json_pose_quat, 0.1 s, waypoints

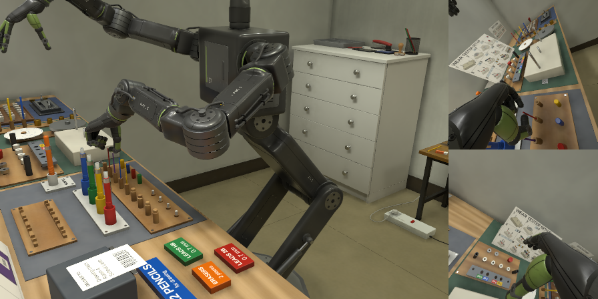R 606 -233 355, 0 0 -100, 100 0 0, 96, tips 15 -12 123, 21 106 124, 4 106 125, -13 107 122, -28 104 102. L 447 -6 78, 4 -6 -100, -62 78 -8, 7, tips 18 -31 106, 18 -63 108, 7 -44 74, -10 -40 66, -21 -39 59. Base. Camera 629 1128 505, -41 -84 -36, -90 44 0
{"right": {"position": [0.606, -0.233, 0.355], "rotation": [0.001, -0.707, -0.707, 0.001], "gripper": 0.096, "thumb": [0.015, -0.012, 0.123], "index": [0.021, 0.106, 0.124], "middle": [0.004, 0.106, 0.125], "ring": [-0.013, 0.107, 0.122], "little": [-0.028, 0.104, 0.102]}, "left": {"position": [0.447, -0.006, 0.078], "rotation": [0.011, -0.327, 0.944, -0.036], "gripper": 0.007, "thumb": [0.018, -0.031, 0.106], "index": [0.018, -0.063, 0.108], "middle": [0.007, -0.044, 0.074], "ring": [-0.010, -0.040, 0.066], "little": [-0.021, -0.039, 0.059]}, "base": [0.000, 0.000, 0.000]}

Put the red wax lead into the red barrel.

{"right": {"rotation": [0.000, -0.707, -0.707, 0.001]}, "left": {"position": [0.447, -0.006, 0.071], "gripper": 0.004, "thumb": [0.018, -0.032, 0.106], "index": [0.019, -0.058, 0.108], "middle": [0.007, -0.044, 0.075], "little": [-0.021, -0.039, 0.060]}}
